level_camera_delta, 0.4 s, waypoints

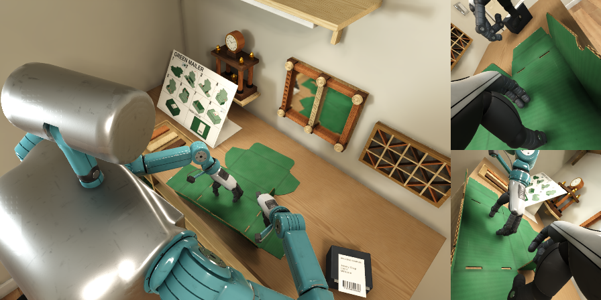R 128 914 566, -3 97 25, -25 -25 93, 29, tips 16 16 107, 16 77 108, 6 44 74. L 5 983 683, 0 100 1, -94 0 33, 56, tips 15 -9 124, 21 -81 125, 4 -79 125. Base. Camera 1000, 0 73 69, 100 0 0

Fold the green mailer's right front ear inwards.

R449510425500513504500t500500500i500500499m500500500 L496513498499500501498t500497500i500500501m500499500
